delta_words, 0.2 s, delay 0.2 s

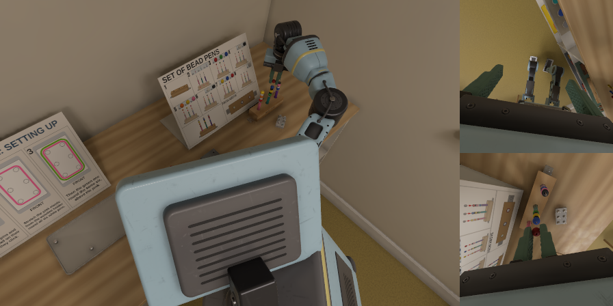R 238 783 864, -1 100 -1, 98 1 -21, 14. L -126 697 -63, 0 100 0, 5 0 100, 110. Base. Camera 1741, 7 83 55, 100 -8 0

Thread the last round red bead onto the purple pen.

R right 36 down 4 away 40 cw 4 close 14 L right 0
